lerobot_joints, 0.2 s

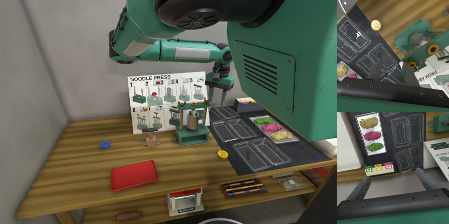R joints 76 49 -79 103 81 -92 53, 583 -259 1126, 0 0 -100, 0 100 0, 110. L joints 68 21 -96 110 65 -84 44, 440 1 993, 1 -1 -100, 73 68 0, 46. Torso joints 830. Base. Camera -182 326 1346, 84 -14 -52, -17 -98 -2
{"right_j1.pos": 75.8, "right_j2.pos": 49.2, "right_j3.pos": -79.0, "right_j4.pos": 103.1, "right_j5.pos": 80.9, "right_j6.pos": -92.1, "right_j7.pos": 52.9, "right_grip.pos": 100, "left_j1.pos": 67.9, "left_j2.pos": 20.7, "left_j3.pos": -95.7, "left_j4.pos": 109.8, "left_j5.pos": 65.1, "left_j6.pos": -84.2, "left_j7.pos": 44.2, "left_grip.pos": 42, "t1.pos": 830.2, "forward.pos": 0.0, "left.pos": 0.0, "turn_left.pos": 0.0}

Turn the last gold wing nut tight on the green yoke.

{"right_j1.pos": 75.8, "right_j2.pos": 49.1, "right_j3.pos": -79.1, "right_j4.pos": 103.0, "right_j5.pos": 80.9, "right_j6.pos": -92.2, "right_j7.pos": 52.8, "right_grip.pos": 100, "left_j1.pos": 69.0, "left_j2.pos": 25.2, "left_j3.pos": -97.7, "left_j4.pos": 114.0, "left_j5.pos": 65.0, "left_j6.pos": -82.6, "left_j7.pos": 38.5, "left_grip.pos": 42, "t1.pos": 829.7, "forward.pos": 0.0, "left.pos": -0.2, "turn_left.pos": 0.0}
